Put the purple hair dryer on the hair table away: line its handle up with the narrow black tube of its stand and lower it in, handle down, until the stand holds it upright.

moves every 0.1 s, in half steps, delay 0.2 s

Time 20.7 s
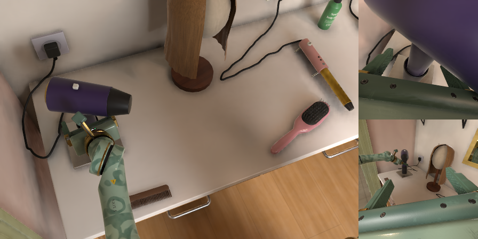C561 R619647351405507530526467591110e723694325 L449713370460549578589500546101e495687259

L532462438e520514442
L529464443e519510451
L524470454e516508460
L518480469
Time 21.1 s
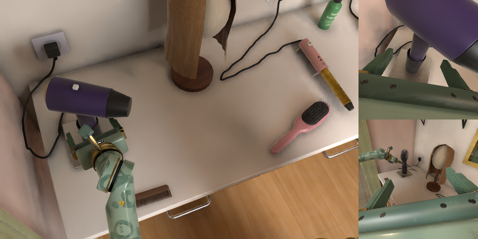C561 R619647351405507530526467591110e723694325 L456705357460549578589500546101e498689246

L509490482
L503494492
hold
hold
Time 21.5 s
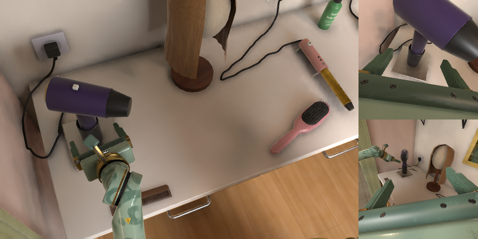C561 R619647351405507530526467591110e723694326 L459701350460549578589500546101e501690240

hold
L510490485
L518480469
L527470451
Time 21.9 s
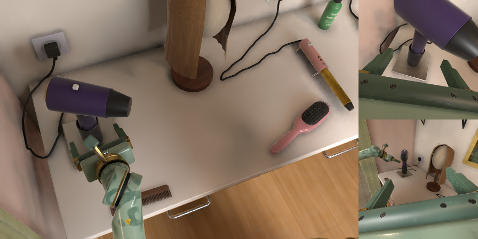C561 R619647351405507530526467591110e723694325 L459700349460549578589500546101e501690240

L530464445
L526470452
L519480467
L508490484
